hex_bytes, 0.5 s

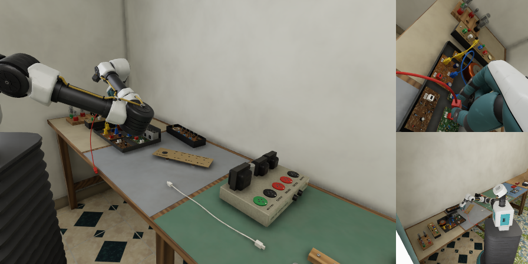R -387 286 1049, 10 99 9, -66 0 75, 0, tips 15 36 124, 16 58 126, 7 45 63, -10 43 56, -22 42 51. Base. Camera 522, 2 35 94, 100 -5 0

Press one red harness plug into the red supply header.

7FA7F9801800800800FEC800800800800800800800800800800800800800800800B0DAD57AB
